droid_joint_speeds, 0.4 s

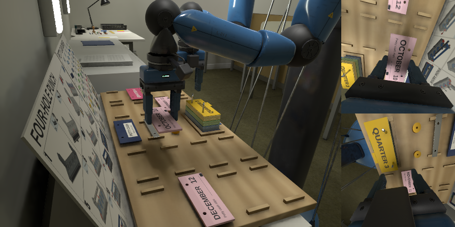R joints -29 -7 116 1 -109 -61, 348 -67 120, 0 1 -100, 100 0 0, 71. L joints -12 12 94 0 -106 -78, 498 125 122, 1 0 -100, 100 0 1, 55. Torso joints 710. Base. Camera 667 635 372, -32 -85 -41, -94 34 3

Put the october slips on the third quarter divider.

[0.64, -0.06, -0.25, 0.00, 0.31, -0.64, 0.24, -0.48, -0.37, 0.54, 0.00, -0.17, 0.48, 0.48, 0.000, 0.000, 0.000, 0.000]
